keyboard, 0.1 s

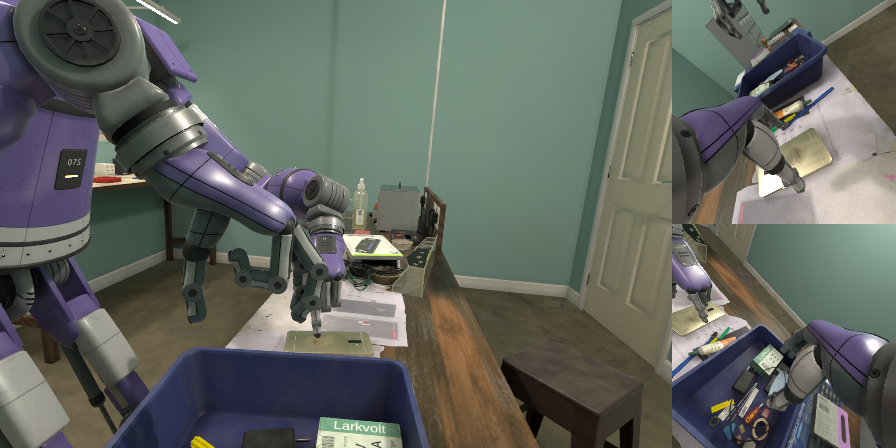R -70 137 298, 0 100 0, 98 0 19, 72, tips 15 3 125, 24 91 126, 7 90 125, -10 40 66. L -20 274 566, 1 100 -4, -7 4 100, 62, tips 15 6 125, 15 -99 126, 7 -44 74, -10 -40 66. Base. Camera 329, 1 20 98, 100 -5 0

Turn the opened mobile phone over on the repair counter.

R> x1 L> x1
